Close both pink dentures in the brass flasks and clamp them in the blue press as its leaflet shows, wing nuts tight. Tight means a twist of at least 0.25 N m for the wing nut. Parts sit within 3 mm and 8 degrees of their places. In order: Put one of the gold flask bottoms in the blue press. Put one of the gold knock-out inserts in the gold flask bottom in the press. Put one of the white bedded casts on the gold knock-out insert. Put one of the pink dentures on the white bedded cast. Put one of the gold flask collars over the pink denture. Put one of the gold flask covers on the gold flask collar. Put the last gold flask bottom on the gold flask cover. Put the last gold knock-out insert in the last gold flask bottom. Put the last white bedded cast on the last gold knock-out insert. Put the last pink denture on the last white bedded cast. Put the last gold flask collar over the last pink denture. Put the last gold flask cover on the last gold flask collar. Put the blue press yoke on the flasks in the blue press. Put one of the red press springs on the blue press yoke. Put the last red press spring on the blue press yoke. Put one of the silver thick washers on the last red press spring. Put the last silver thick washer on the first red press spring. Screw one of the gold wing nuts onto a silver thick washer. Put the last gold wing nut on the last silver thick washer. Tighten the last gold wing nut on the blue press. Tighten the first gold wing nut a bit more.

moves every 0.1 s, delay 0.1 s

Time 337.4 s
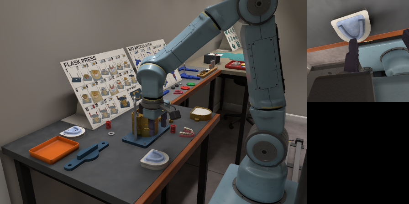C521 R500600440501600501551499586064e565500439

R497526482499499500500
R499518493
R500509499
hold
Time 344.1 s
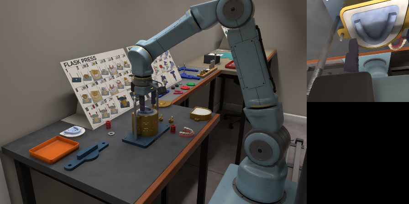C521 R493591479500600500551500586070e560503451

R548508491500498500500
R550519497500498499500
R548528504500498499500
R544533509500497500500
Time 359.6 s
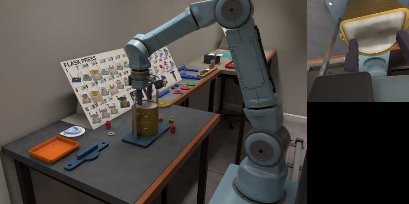C521 R489586483500600500552500585053e558504452

R491493548500514500500
R495498557500523500500
R501504561500531500500
R507509561500536500500
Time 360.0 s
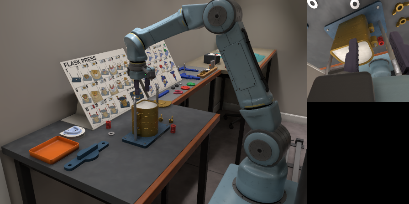C521 R487583504500600500572500570047e552508460

R512514559500538500500
R516519558500538500500
R519521556501538500500
R521522555501536500500
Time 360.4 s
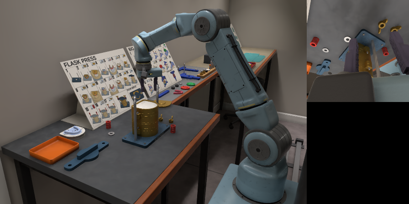C521 R492590530500600499598500520047e546515472

R521524553500533500500
R522526553500527500500
R521528551500516500500
R520529547500506501500
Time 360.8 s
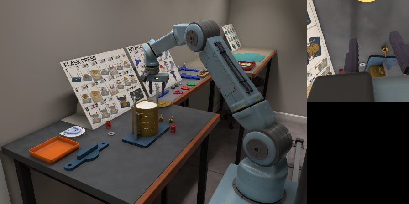C521 R502600553501600499597499475047e542525485

R516529539
R511526528
R504521514501500500500
R501514504
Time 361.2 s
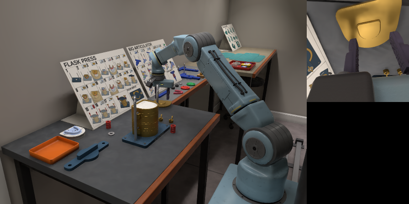C521 R508612568500600499596500473047e543537498

R500507501
hold
hold
R500503499
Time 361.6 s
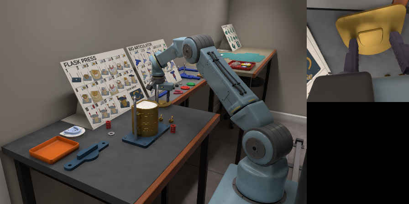C521 R508615568500600500596500473047e542539500

R500506499
R500506499
R501504499500500500460
R502502499500500500460
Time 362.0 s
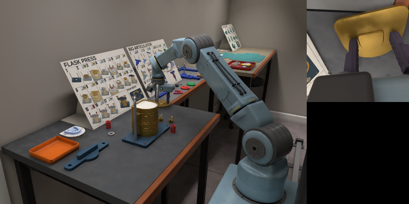C521 R508617568500600500596500473047e542539500

R501501500500500500460
R500501500500500500462
hold
hold
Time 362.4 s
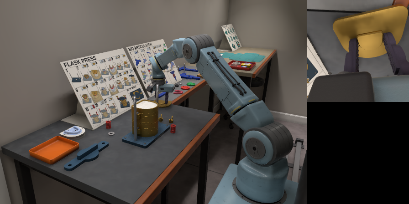C521 R508617568500600500596500473038e542539500

R500500500
R500493500
R499485498
R494473488500499500500
R488464476500497500500
R481462464500489500500
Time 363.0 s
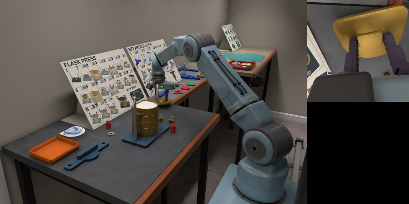C521 R507612566500600500596500473038e542536497

R477464455500479499500
R475467450500470499500
R475468447500464500500
R476470447500463500500e509478473
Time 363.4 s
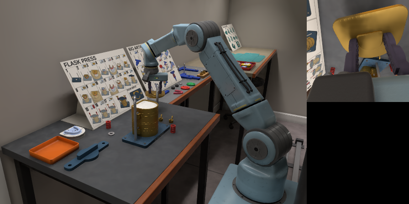C521 R498597548500600500600500502038e543524484

R476472446500463500500
R479474445500463500500
R482476443500463499500
R488479441500465499500
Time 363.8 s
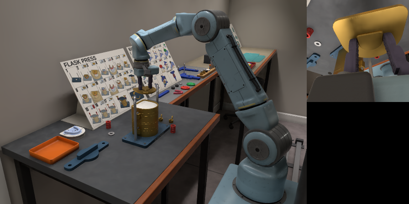C521 R488586524500600500584500555038e547515472

R494483439500471500500
R503489440500482500500
R511496443500492500500
R517504453500497500500
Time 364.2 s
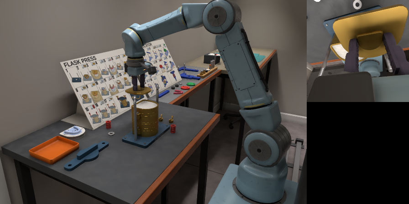C521 R485579498500600500554500584038e553508459

R518509465
R512511481
R505510493
R501505499
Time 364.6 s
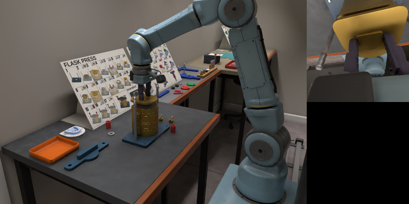C521 R491583483500600500551500586038e560503451

hold
hold
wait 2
R501500500
R501503500
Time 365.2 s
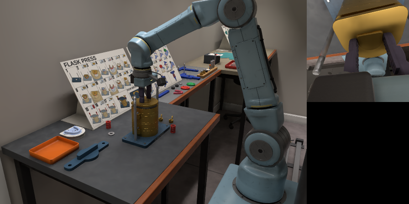C521 R492585482500600500551500586038e559503451

R501504500
R500503500
R500503500
R500503499
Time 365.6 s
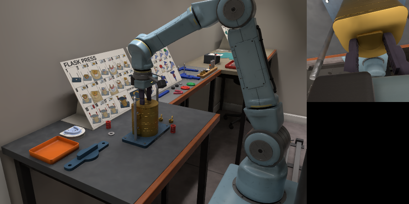C521 R492587482500600500551500586038e559504451

R500503499
R500498500
hold
hold
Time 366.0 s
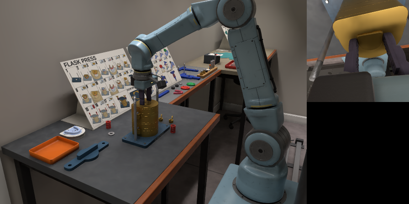C521 R492587482500600500551500586038e559504451

R500499500501500500500
hold
hold
R500500500500500500510
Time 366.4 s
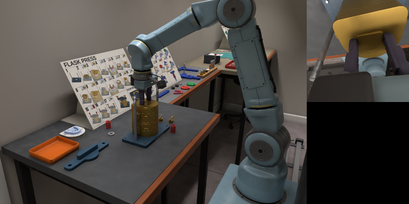C521 R492587482500600500552500586038e559504451

R500500499500500500508
hold
hold
hold
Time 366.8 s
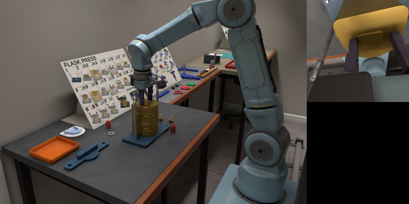C521 R492587482500600500552500586048e559503451

hold
R499498499
R498494498
R495490497500501500479
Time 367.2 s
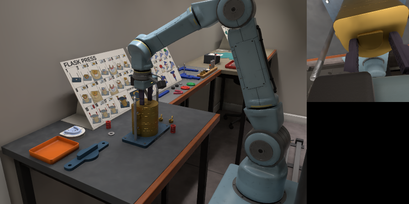C521 R491587482500600500552500586046e559503451

R485487495500504500500
R474487491500510500500
R463490485500520500500
R457494481500529500500
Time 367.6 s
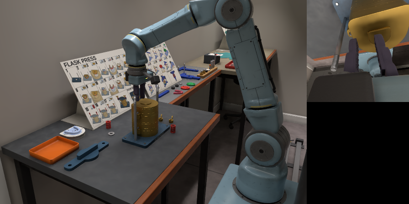C521 R485582480500600500558500582025e556504451

R455500478500535500500
R456507475499538500500
R460515473499539500500
R464521472500539500500
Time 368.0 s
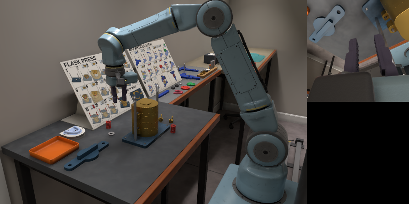C521 R466581471501600500590500544025e542510450

R468526471500538501500
R471530471500538501500
R475534471500538500500
R479535473500535500500
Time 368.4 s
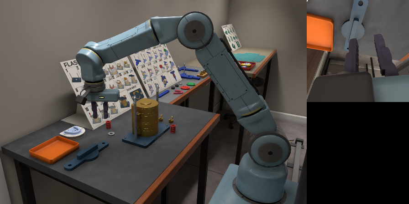C521 R452592458500600500599500488025e528518444

R484536479500526501500
R489534486500516501500
R495527493500508500500
R499518498
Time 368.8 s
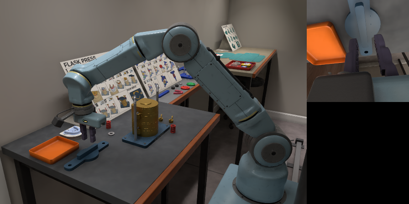C521 R444607449500600500587500450025e518525438

R501509501
hold
R500500500
hold
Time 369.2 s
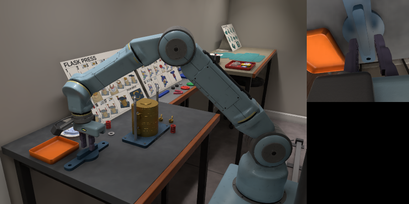C521 R444612448500600500586500449025e516527438

R500501500
R500505500
R501510500
R501511499
R501509499500500500475
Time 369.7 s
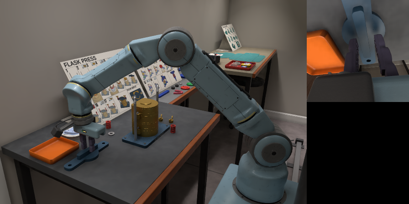C521 R444614448500600500586500449025e516527438

R501505499
hold
hold
hold
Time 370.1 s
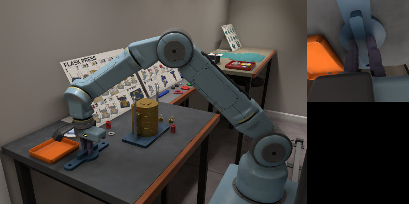C521 R444617448500600500586500449014e515528438

hold
R500499500
R500493500
R501484501
R505470507
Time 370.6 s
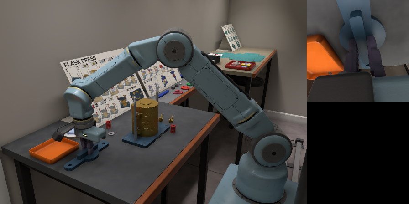C521 R444616448501600500586499449014e515528438

R510459513
R516451520e526478510
R521447524
R525445526
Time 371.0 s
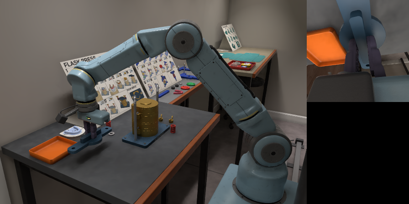C521 R448601453500600500586500449014e523521440

R527447526
R531449528
R535453530
R539460531
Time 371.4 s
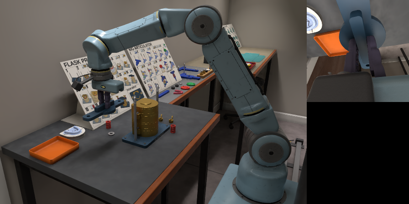C521 R460579464500600500586500449014e537512443

R544467533
R548478533
R550487532
R543498527
